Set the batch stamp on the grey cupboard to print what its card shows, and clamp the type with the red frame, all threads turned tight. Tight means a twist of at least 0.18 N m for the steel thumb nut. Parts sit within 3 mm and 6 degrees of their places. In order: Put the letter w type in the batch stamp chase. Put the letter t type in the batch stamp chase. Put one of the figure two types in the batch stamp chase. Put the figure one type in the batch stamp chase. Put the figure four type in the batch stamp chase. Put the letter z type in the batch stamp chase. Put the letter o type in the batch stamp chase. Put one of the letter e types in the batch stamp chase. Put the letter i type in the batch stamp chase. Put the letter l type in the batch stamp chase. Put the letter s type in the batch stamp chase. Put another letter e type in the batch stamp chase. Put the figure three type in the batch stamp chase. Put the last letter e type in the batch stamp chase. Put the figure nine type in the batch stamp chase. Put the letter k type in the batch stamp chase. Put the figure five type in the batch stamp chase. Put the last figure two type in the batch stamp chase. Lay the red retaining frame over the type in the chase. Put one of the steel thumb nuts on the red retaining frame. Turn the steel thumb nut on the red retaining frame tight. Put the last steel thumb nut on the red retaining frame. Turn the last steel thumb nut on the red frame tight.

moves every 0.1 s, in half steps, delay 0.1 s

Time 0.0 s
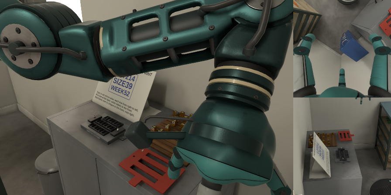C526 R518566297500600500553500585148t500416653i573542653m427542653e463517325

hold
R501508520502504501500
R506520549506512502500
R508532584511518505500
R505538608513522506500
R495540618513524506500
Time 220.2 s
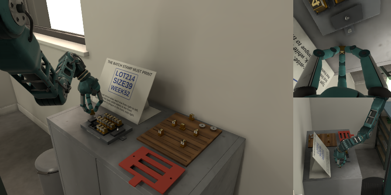C526 R433627478500600501400500504013t500484653i514508654m490506651e420575413

R500488500
R502474496
R506462481500494500500
R513456457498488498500
R523456426497478492500
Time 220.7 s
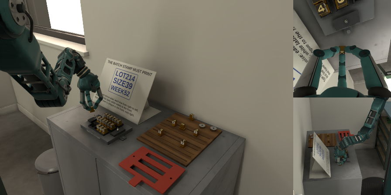C526 R434621476500600500400500501013t500484653i514508653m490506651e421576412

R530460403496472487500
R534470391494468485500
R534478391492470485500
R530490405492474485500
R524502424494482487500
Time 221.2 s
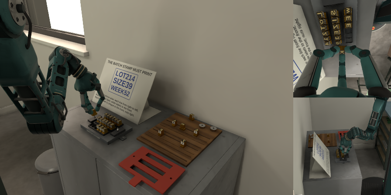C526 R442613450512599498403511477013t500484653i514508653m490506651e422588392

R514514453497490492500
R507522475499494496500
R503518492
R500508498498500500500m501499499
hold
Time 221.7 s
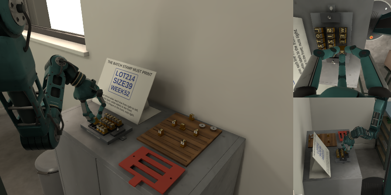C526 R445616441517598497406516469013t500484653i514508653m490506651e423592379

hold
hold
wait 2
R502512498501500496500
R502524498501500494500
R502524498
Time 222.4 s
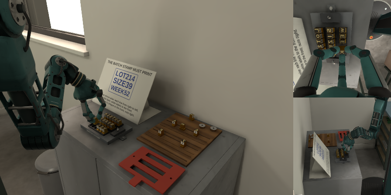C526 R445616441517598497406516469013t500484653i514508653m490506651e423592379

R500514500500500498500
R498510500
R496508499500500502500
R500506500501500510500
R506506499504500517500
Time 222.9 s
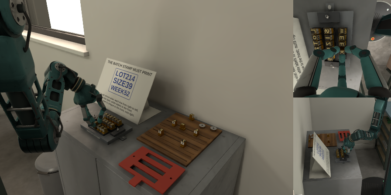C526 R445621441520598497407518469013t500484653i514508653m490506651e423593377

R508506497505500521500
R508504497503500521500
R504500499502500514500t500507497m501499500
hold
R500500500
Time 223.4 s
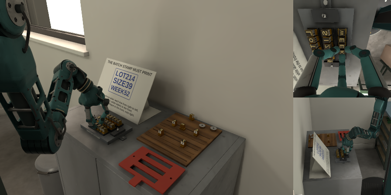C526 R446622441504600499405504470013t500484653i514508653m490506651e425593376

hold
Rt500505498i494497497
Rt500502499i498499499m500499500
Rt500499500i501500500m499500500
Rt500499500m499501500
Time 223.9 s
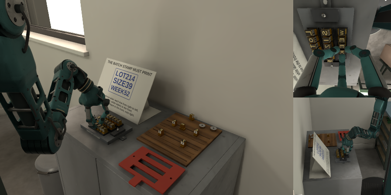C526 R446622441504600500405504470013t500484653i514508654m490506651e425593376

Rt500498500i501501500m498501500
Rt500498500i502501500m497502500
Rt500496499i503502499m496502500
hold
Rt500499500
